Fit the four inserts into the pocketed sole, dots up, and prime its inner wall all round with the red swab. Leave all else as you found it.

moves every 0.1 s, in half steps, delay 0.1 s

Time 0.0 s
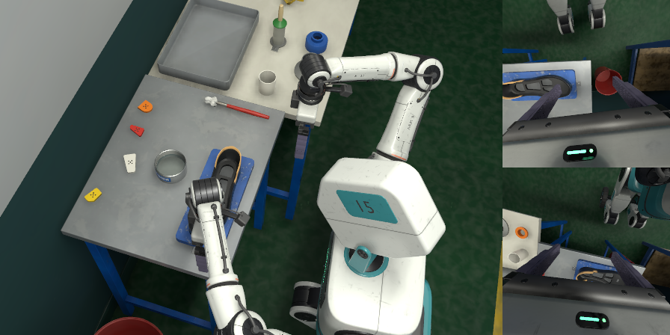C558 R542819480500600500480500402128e612771497 L482831404500600500480500402128e501777332

hold
B500500498
B500500491
B500500482
B500500473
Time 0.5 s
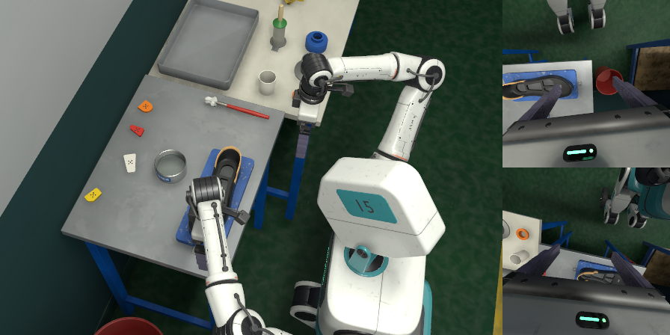C558 R545819481500600500478500403128e616771497 L482831406500600500478500403128e500777335

L501500502 B500500465
R502500501 B500500457
B500500449
B500500442
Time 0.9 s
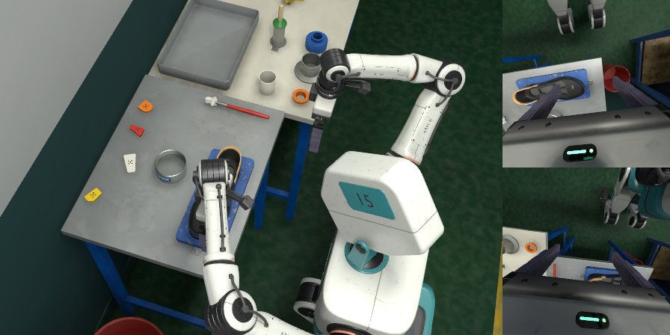C558 R558819486500600500465500406128e631772492 L487831420500600500465500406128e495777347

B500500437
L501500502 B500500432
B500500427
B500500424
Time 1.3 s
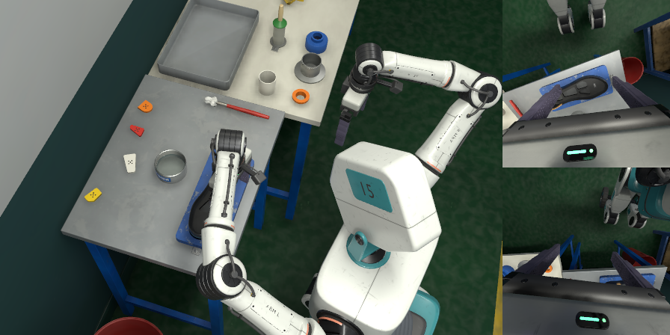C558 R581819490500600500447500415128e653772481 L497831441500600500447500416128e490777368

B500500422
B500500420
R502500499 B500500420
B500500421
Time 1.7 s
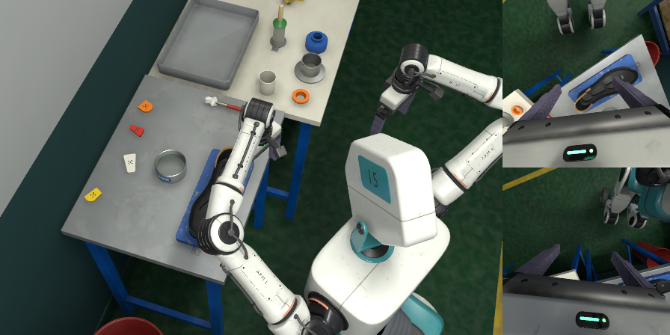C558 R608820489500600500428500431128e676772463 L515831462500600500428500431128e490777392

B500500422
B500500424
B500500428
B500500433
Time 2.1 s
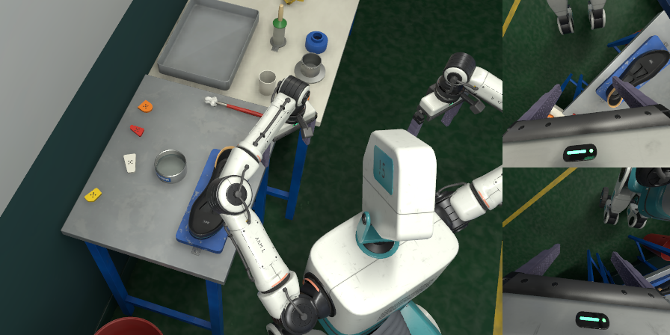C558 R633820482500600500413500450128e693772440 L536831477500600500413500450128e495777415

R498500501 B500500439
B500500445
B500500451
B500500459
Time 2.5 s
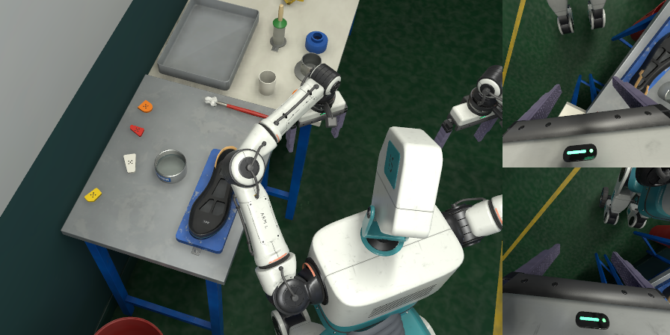C558 R650820473500600500406500466128e701772421 L553831485500600500406500466128e503777431

L498500499 B500500467
B500500475
R498500501 B500500484
B500500493
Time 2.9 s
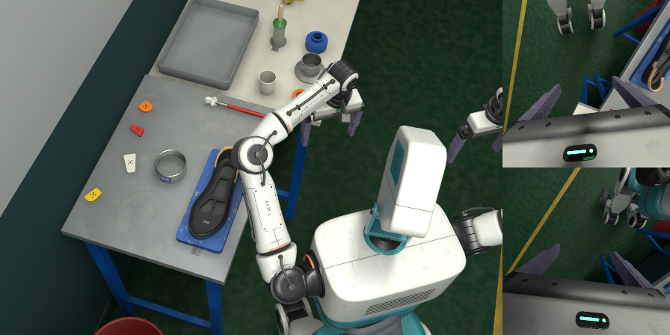C558 R657820468500600500404500473128e704772412 L562831487500600500404500473128e507777438

B506500499
B517500500
B531500500
B544500500
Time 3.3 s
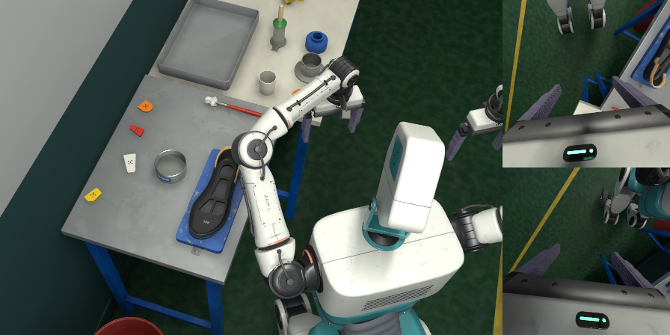C558 R655819474500600500404500474128e702772419 L560831494500600500404500474128e505777445

L499502502 B553500499
R499500502 B558500499
B559500499
B556500499
